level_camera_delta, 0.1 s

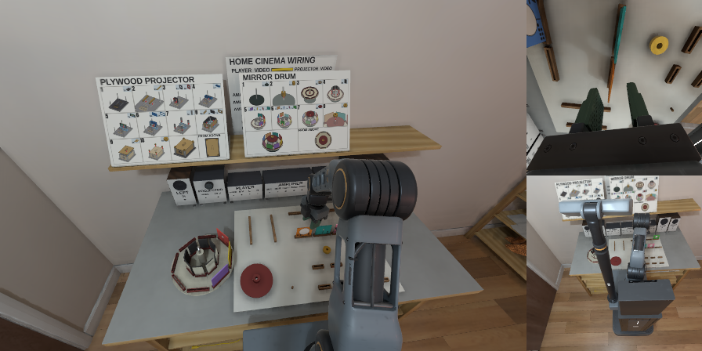R 186 623 488, 0 100 0, 44 0 -90, 36. Base. Head -6 39. Camera 740, 0 63 78, 100 0 0

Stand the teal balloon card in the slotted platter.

R540507506501525500500 B500500500
